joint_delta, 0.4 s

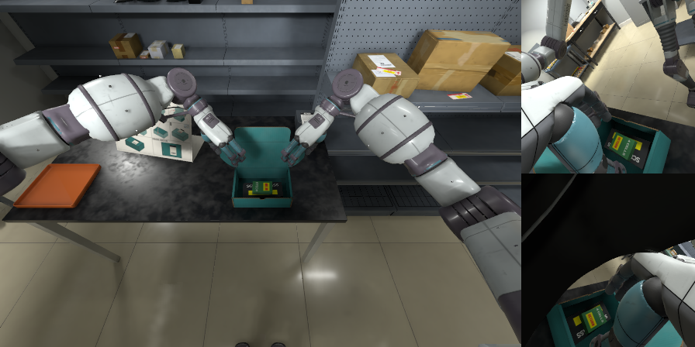R joints 67 38 -44 92 100 -95 -87, 651 -137 967, 7 18 -98, -62 78 10, 72, tips 21 12 154, 30 105 155, 6 104 155. L joints 90 45 -79 92 119 -76 -92, 651 118 967, 7 -17 -98, 62 78 -9, 72, tips 22 -12 153, 30 -104 155, 6 -104 154. Torso joints 510. Base. Head 0 52. Camera 170 0 1474, 62 0 -78, 0 -100 0

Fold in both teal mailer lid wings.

R555436476363482466422494t500505500i500496500m500498500 L518425492368506454430501t500500500i500500500m500501500 B500500500
